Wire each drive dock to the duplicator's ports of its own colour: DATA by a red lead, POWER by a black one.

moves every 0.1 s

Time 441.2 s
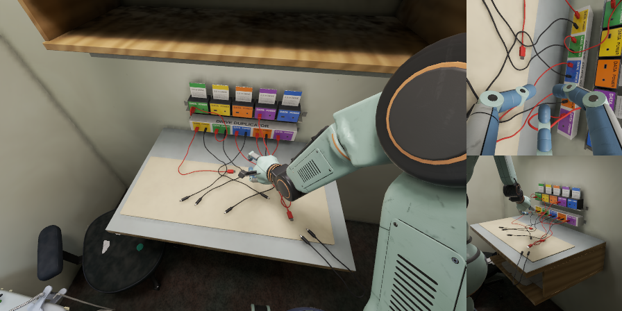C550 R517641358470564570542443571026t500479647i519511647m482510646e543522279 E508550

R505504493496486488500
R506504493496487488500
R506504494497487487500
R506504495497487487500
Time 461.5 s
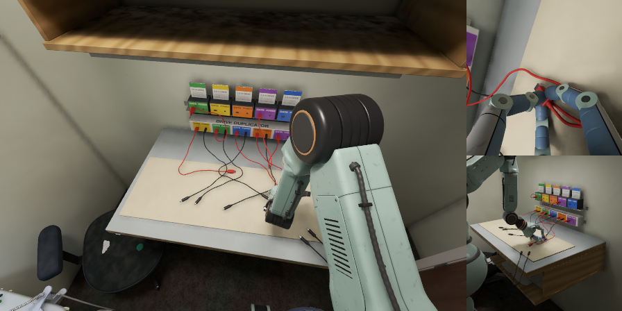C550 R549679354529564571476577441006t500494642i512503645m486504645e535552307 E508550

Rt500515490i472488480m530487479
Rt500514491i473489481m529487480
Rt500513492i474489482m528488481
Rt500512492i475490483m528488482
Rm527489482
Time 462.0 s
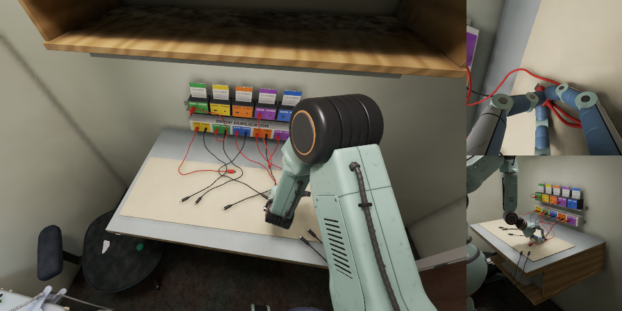C550 R549679354529564571476577441006t500494642i512502645m486504646e535552307 E508550

Rt500512493i476490484m527489483
R500500500t500511493m526489483
R500498500
R500495500i477491485
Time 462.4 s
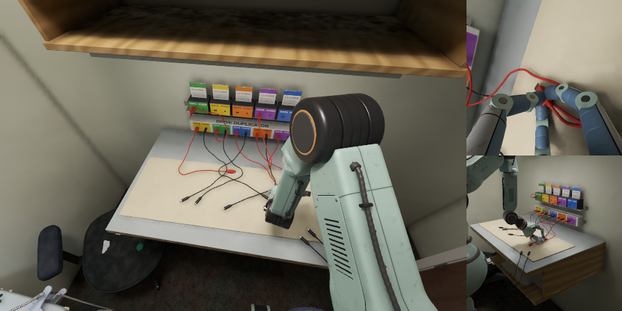C550 R549678354529564571476577441006t500494643i512502645m486504646e535552307 E508550

R500491500m525489484
R500488500
R500485500m525490484
R500483500t500511494i477491486
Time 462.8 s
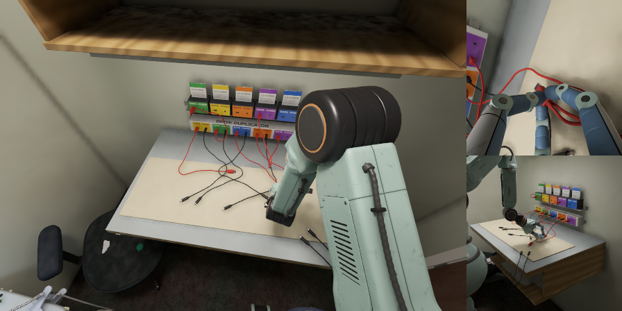C550 R549672354529564571476577441006t500494643i512502645m486504646e536547304 E508550

R500482500
R500485500
R500492500t500510494i477492486m524490485
Rt500509494i479492487m523490486
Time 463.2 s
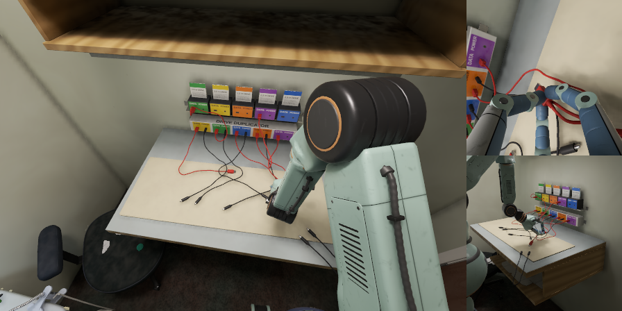C550 R549667354529564571476577440006t500494643i512502645m486504646e537541300 E508550

Rt500508495i479493488m522491487
Ri480493488
Rm521491487
R495500495500499500500
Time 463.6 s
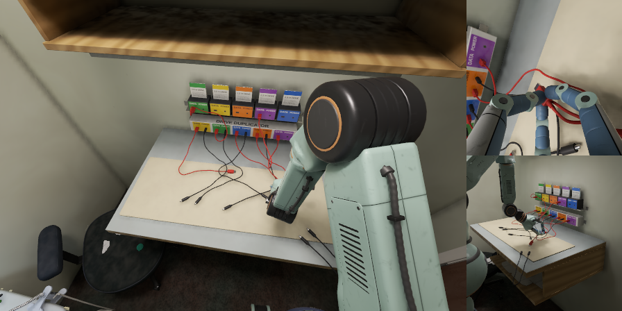C550 R549667354529564571476577441006t500494643i512502645m486504646e537541299 E508550

R487500487501498499500m521491488
R479500485502497499500
R474500487502496499500
R472500492501496499500t500507496i481493489
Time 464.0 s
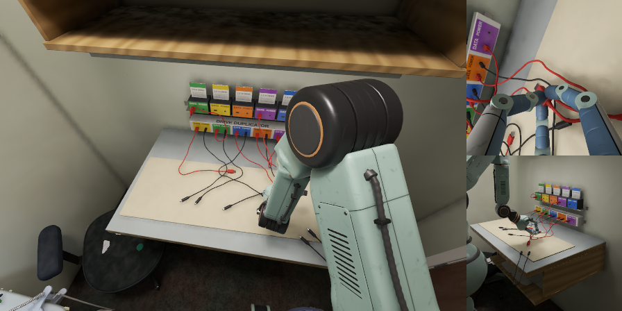C550 R540667349526562574480578441006t500494643i512502645m486504646e530542299 E508550

R471500497501496498500
R470499501502495498500
R470499503502495499500
R471498505502496499500i481494490m520492489
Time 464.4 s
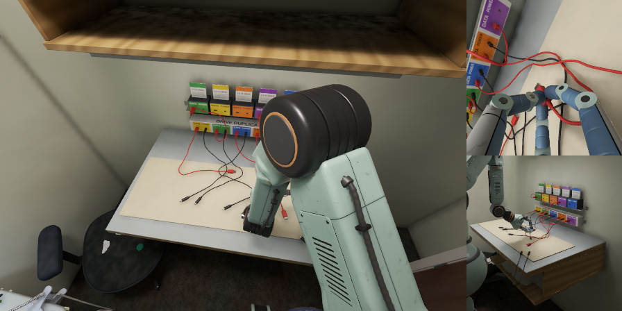C550 R527667349523560577486580442007t500493643i512502645m486504646e522543297 E508550

R471498506502496499500
R472497508502496499500
R472497508502496499500
R474497508501496499500t500506496i482495490m519492489
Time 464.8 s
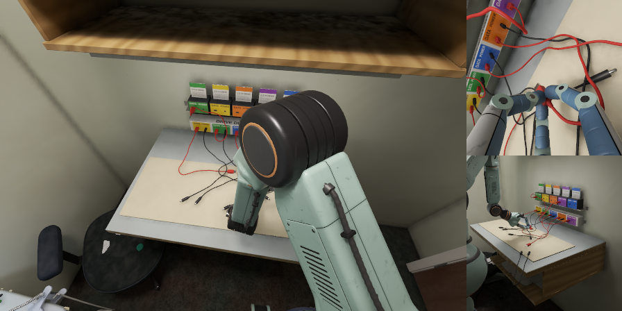C550 R515666353519557580491582444007t500493643i512502645m486504646e515544295 E508550

R477497508501496499500
R483498506t500506497i483495491m518492490
Rt500507496i482495490m519492489
Ri482494489
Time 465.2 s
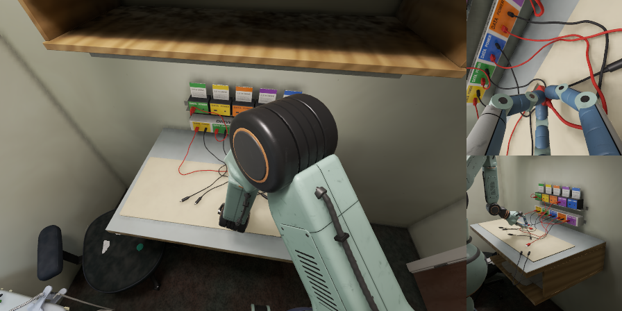C550 R509665355518556581493583444007t500493643i512502645m486504646e512545293 E508550

hold
R500499500i482495490
hold
R494494504i482494490
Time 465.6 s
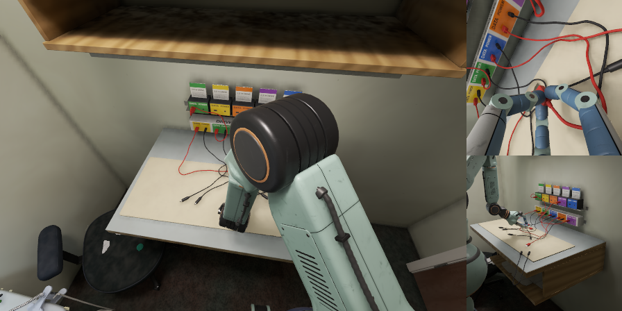C550 R509664355518556581493583444007t500493643i512502645m486504646e512544293 E508550

R484484510
R478475517500500499500
R477470524
R482468530
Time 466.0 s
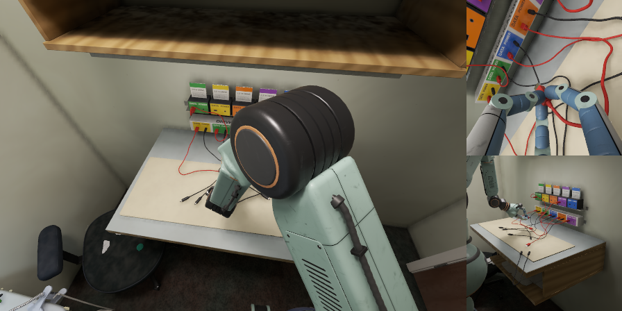C550 R500653364518556581493583444007t500493643i512502645m486504646e512539289 E508550

R488468534501499500500
R494469536
R498470538
R500472539
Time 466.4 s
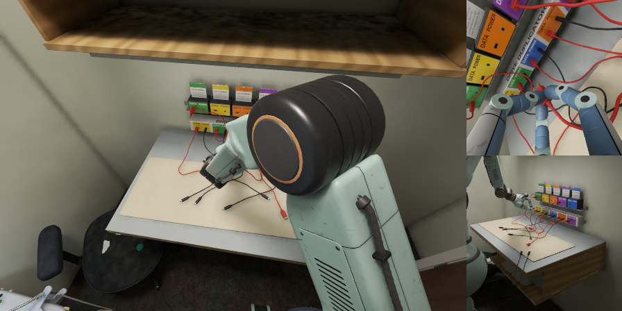C550 R497640380517556581494583444007t500493643i512502645m486504646e517536288 E508550

R501472540
R502476543
R503483545
R504492544
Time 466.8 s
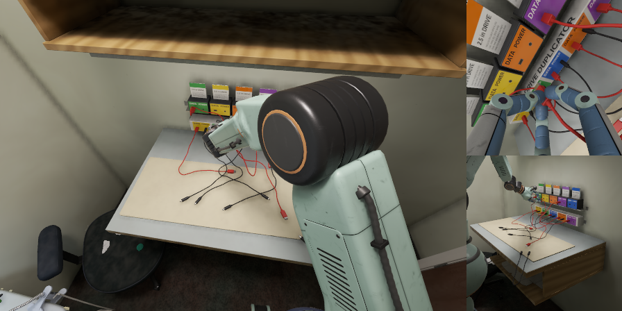C550 R498632398517556581494583444007t500493643i512502645m486504646e520537291 E508550

R505499542
R505504535
R505505529
R503503519
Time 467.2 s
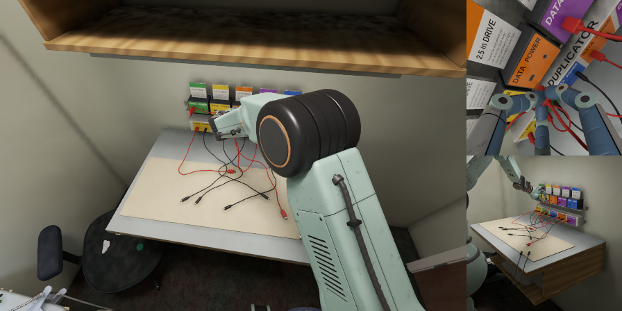C550 R501633413517556581494583444007t500493643i512502645m486504646e521546299 E508550

hold
R500501501
hold
hold
hold
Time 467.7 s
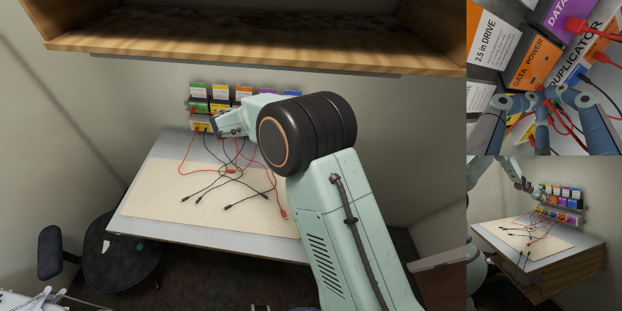C550 R501633414517556581494583445007t500493643i512502645m486504646e521547300 E508550

R500499502
R500499504499501500500
R501500506m519491489
R501500506
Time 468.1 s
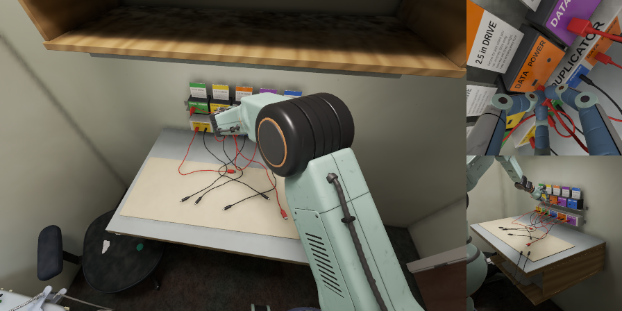C550 R501633416518556581493582444007t500493643i512502645m485504646e521548300 E508550

R501500504
R501500503m519492489
R501500503
R501500503
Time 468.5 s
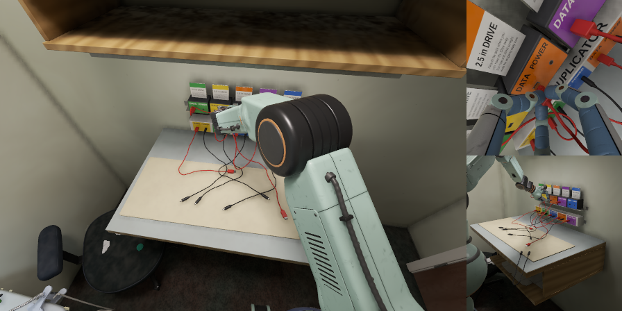C550 R501633417518556581493582444007t500493643i512502645m485504646e521549301 E508550

R501500503
R501500503
R501500504
R501500506
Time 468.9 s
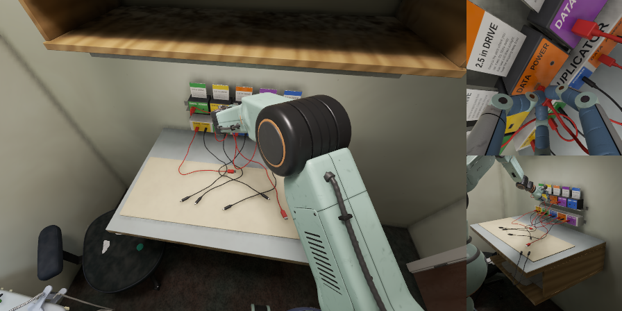C550 R501633418518556581493582444006t500494643i512503645m486504646e521550302 E508550

R501500507
R502500507t500507496i482493489m520491488
R502501506i481492489
R502501506m520490488
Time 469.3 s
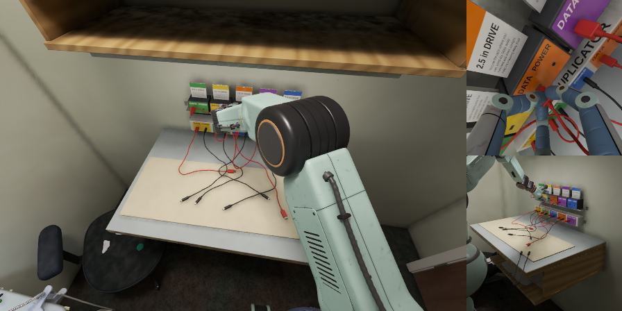C550 R501633419518557581493582444006t500494642i512503645m486505646e521550303 E508550

Rt500507496i480491488m521489487
hold
R502501505501500501500
R502502505503500504500
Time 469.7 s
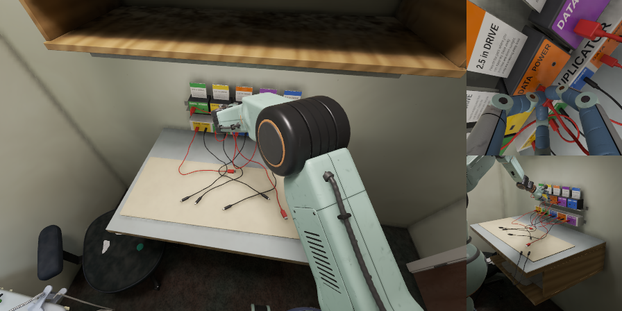C550 R501633419517556581492583445006t500494642i512503645m486504646e521550303 E508550

R503502505504500506500
R503502506504500504500
R502501506503500500500
R501500507499500493500
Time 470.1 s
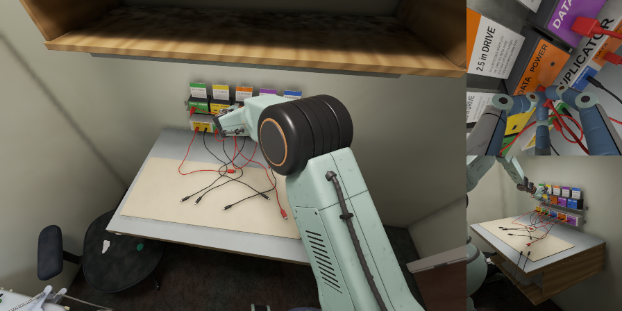C550 R502633419515553583490585448006t500495642i512503645m486505646e522550303 E508550

R501499508494501488500
R501499508494501491500
R501500508496500497500
R503502507503500505500
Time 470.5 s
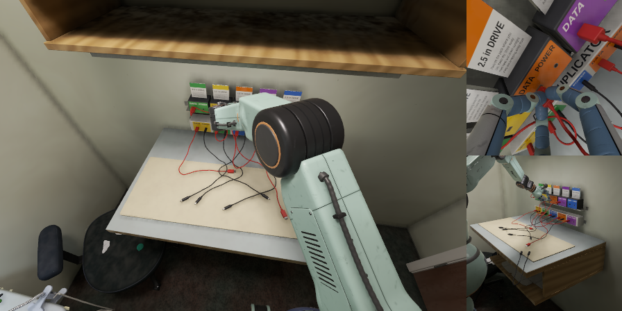C550 R501632420520557579497581442005t500495642i512504645m486504646e520552303 E508550

R504503507508500510500t500506497m522490486
R504503507505500506500
R503502508499500499500
R501501508498500497500
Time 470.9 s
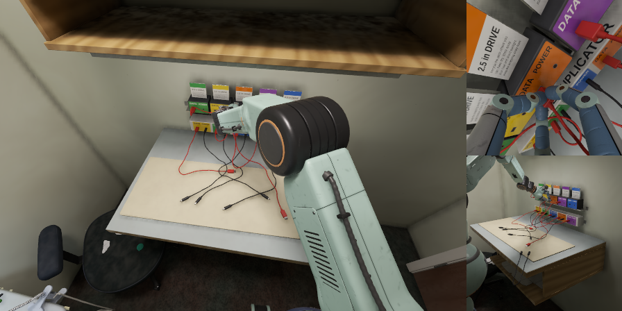C550 R502632420517555582493584445005t500495642i512503645m486504646e521551303 E508550

Rt500507496i480492488m522491487
R502501505499500500500
hold
hold
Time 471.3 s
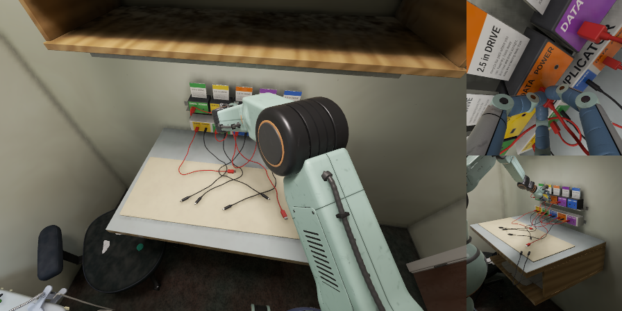C550 R502633421517556581493583444005t500496642i512503645m486504646e521551303 E508550

R501501503
R501501501
R500501500
R500501498
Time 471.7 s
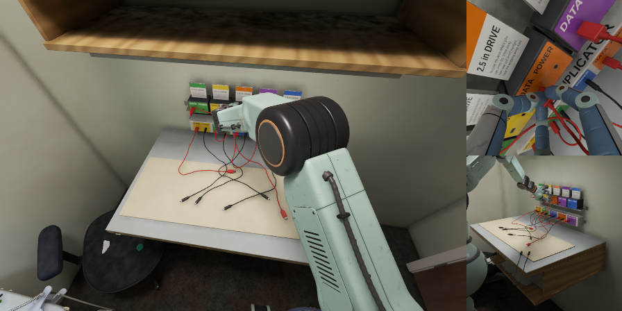C550 R502633420517556581493583445005t500495642i512503645m486504646e521551302 E508550

hold
Rt500507496i480494489m522492488
R501500501
R501500504
Ri481494489m521493488
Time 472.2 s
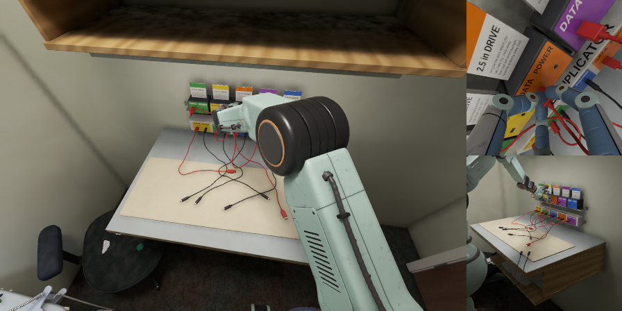C550 R502633420517556581493583444005t500495642i512503645m486504646e521551303 E508550

hold
Rt500505497i482494490m520493489
hold
Rt500501500i500501498m500501498
Rt500501500i510506498m489507499
Rt500501500i510506498m490506498
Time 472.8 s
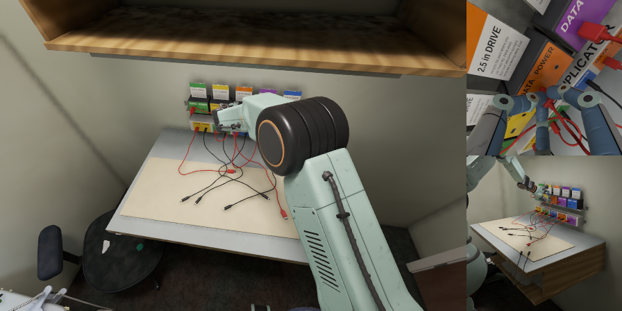C550 R502632420517556581493583445009t500496642i515505644m483506645e521551303 E508550

Ri511506498m488506499
Rt500499500i506503501m498501501
Ri501500502m503498502
Ri498499502
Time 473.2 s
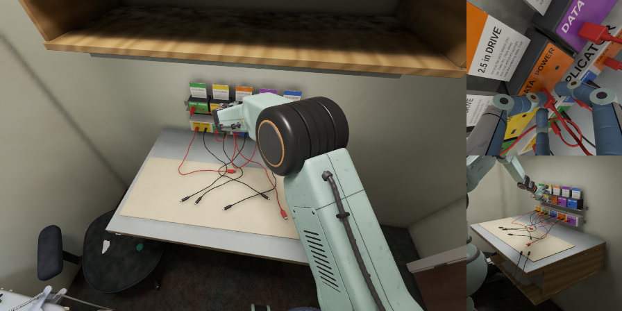C550 R502632420517556581493583445023t500496642i524510643m475511645e521551303 E508550

hold
Rm502499500
Ri499499500
Rm501499500
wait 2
R500499497t500480506i497502502m502503501
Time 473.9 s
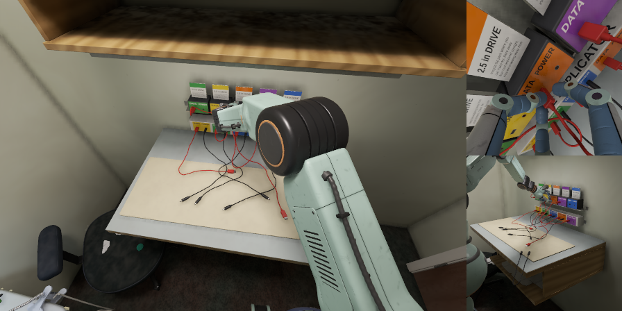C550 R502632420517556581493583445017t500495641i521508645m480508646e521551303 E508550

R499496492t500476507
R497490486t500483504
R496485479t500498500
R495484469t500504499
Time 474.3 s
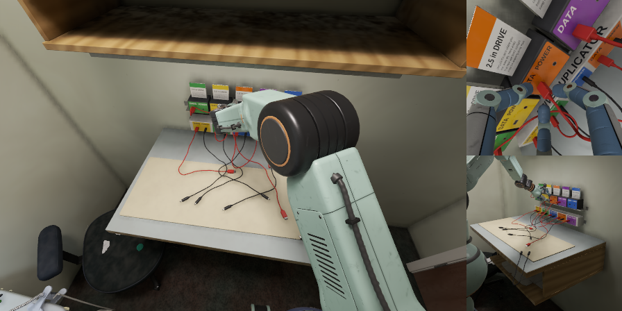C550 R501629414517556581493583445030t500475647i519510647m481511647e521545299 E508550

R493486461
R492490456
R492493457
R495496472
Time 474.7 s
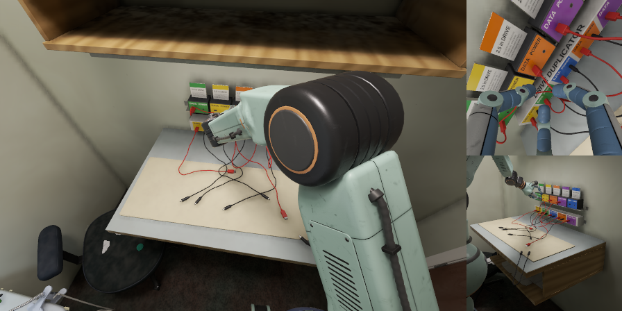C550 R498624397517555581493583445027t500478647i519510647m481511647e521534288 E508550

hold
hold
hold
hold
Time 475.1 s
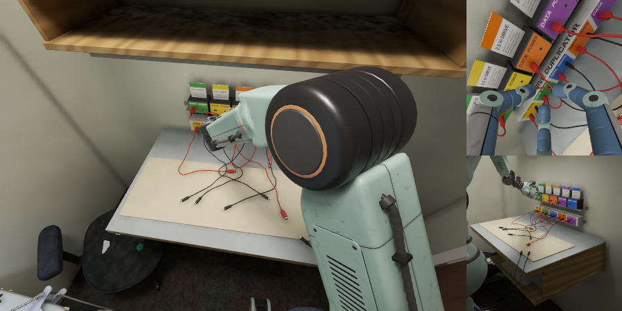C550 R497624394517556581493583445027t500478647i519510647m481511647e521533287 E508550

B500502500
B499505500
B499510500
B499514500
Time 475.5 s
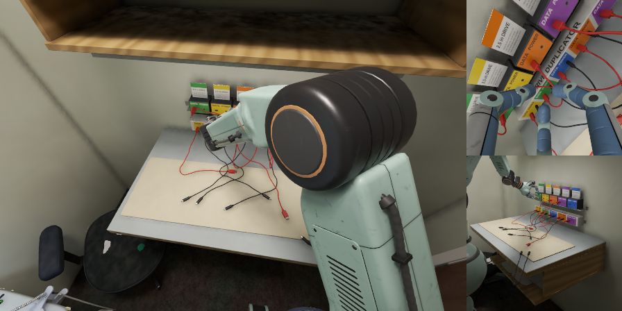C550 R497624394517556581493583445027t500478647i519510647m481511647e521533287 E508550

B498517500
B497520500
R500500499 B497524500
B497527500
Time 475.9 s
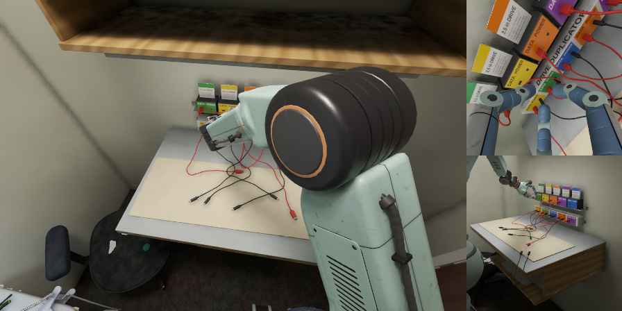C550 R497624394517556581493583445027t500478647i519510647m481511647e520533287 E508550

B497530500
B497532500
B496534500
B496536500
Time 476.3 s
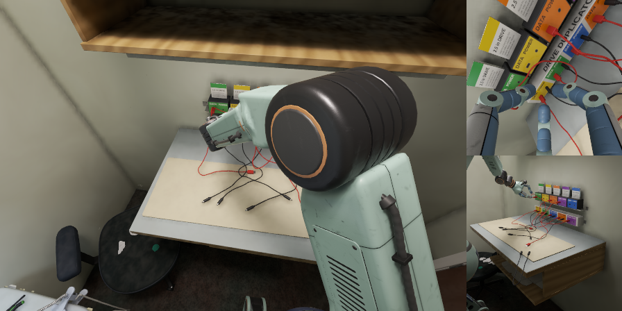C550 R497624394517556581493583444027t500478647i519510647m481511647e521533287 E508550

B496537500
B496538500
B495538500
B495538500
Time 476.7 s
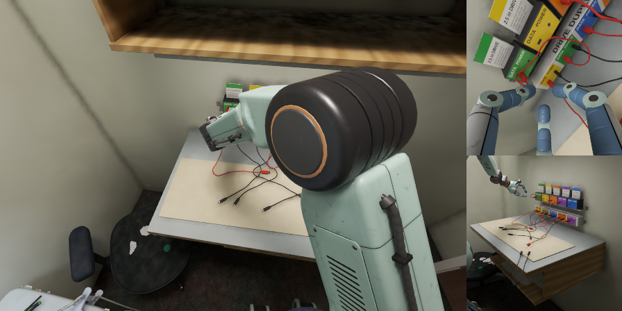C550 R497624394518556581493583444027t500478647i519510647m481511647e521533287 E508550

B496538500
B496537500
B496537500
B496535500
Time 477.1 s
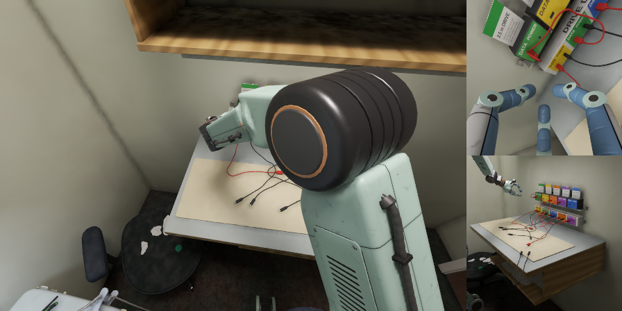C550 R497624394518556581493583444027t500478647i519510647m481511647e521533287 E508550

B496533500
B497531500
B497528500
B497525500
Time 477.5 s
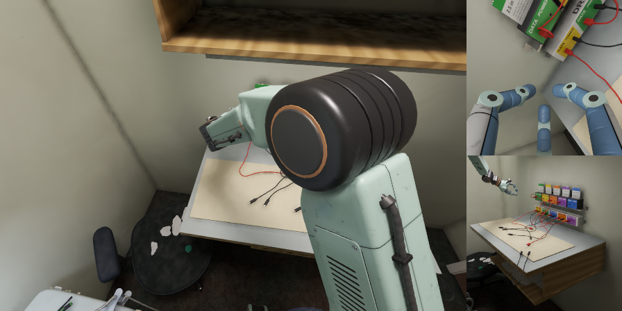C550 R497624394518556581493583444027t500478647i519510647m481511647e522533287 E508550

B497523500
B498519500
B499515500
B499511500
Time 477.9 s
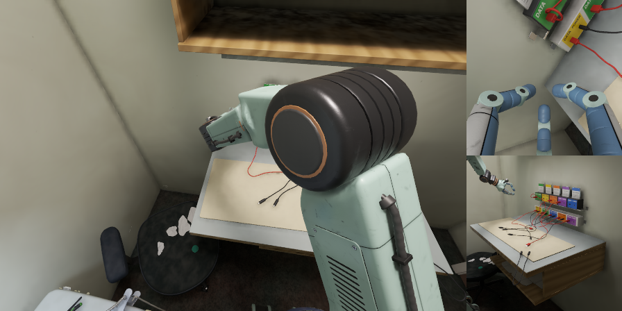C550 R497624394518556581493583445027t500478647i519510647m481511647e522533287 E508550

B499507500
B499504500
hold
hold
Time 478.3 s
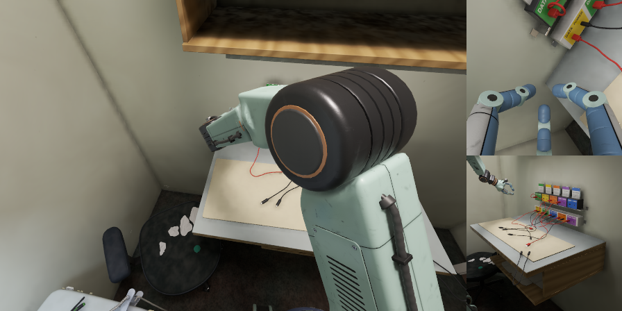C550 R497624394518556581493583445027t500478647i519510647m481511647e521533287 E508550

hold
R512503492497497498500t500502499i498499499m503498498
R525506484493493495500t500507497i491495496m510494495
R535507478490491494500t500504499i495498498m505497498
